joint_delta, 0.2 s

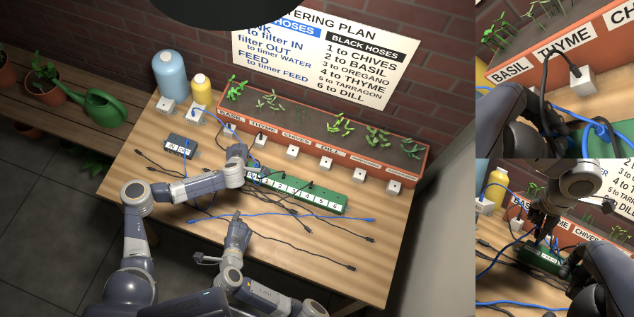R joints 9 30 -83 116 -27 -90 77, 406 76 963, 41 25 -87, 91 -1 42, 26, tips 16 18 106, 16 75 107, 7 44 74, -10 40 66, -22 39 60. L joints 25 76 -92 72 35 -67 79, 662 134 921, 14 -2 -99, -94 -32 -13, 0, tips 16 -41 123, 24 -53 125, 6 -50 123, -10 -42 58, -22 -40 53. Torso joints 589. Base. Camera 41 -110 2372, 39 17 -91, 36 -93 -2

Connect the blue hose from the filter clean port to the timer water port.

R498500500502499497500501t500500500i500501500m500501499r500500500l500499500 L502504505505506492494500t499499500i499503499m501500501r500500501l500500500 B500500500
